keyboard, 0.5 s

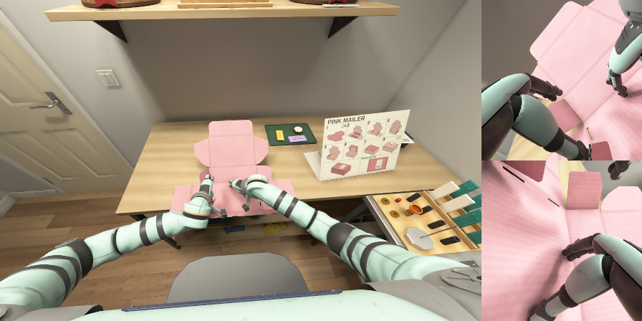R -8 666 372, 9 98 16, -78 -3 62, 81, tips 13 -10 103, 17 89 104, 4 91 105. L -122 581 334, -1 93 38, 3 38 -93, 81, tips 14 9 104, 18 -87 105, 4 -90 106. Base. Head -4 49. Camera 678, 0 76 64, 100 0 0

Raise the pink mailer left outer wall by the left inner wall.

R> a1 x8 middle 0 -1 0 L> a81 r24 s19 i8 q4 l2 x1 thumb -1 1 -1
